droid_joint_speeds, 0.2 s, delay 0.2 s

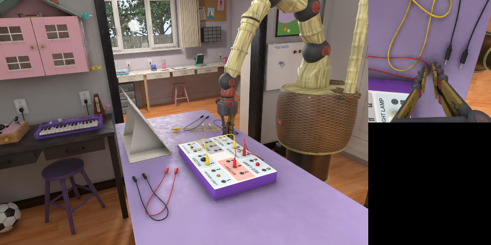R joints -14 25 38 92 0 24 -98, 546 130 19, 1 0 -100, -93 -37 -1, 13. Torso joints 262. Base. Camera 847 1167 490, -8 -94 -34, -99 11 -6

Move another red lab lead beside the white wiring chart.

[0.00, 0.00, 0.00, 0.00, 0.00, 0.00, 0.00, 1.00, 0.000, 0.000, 0.000, 0.00]
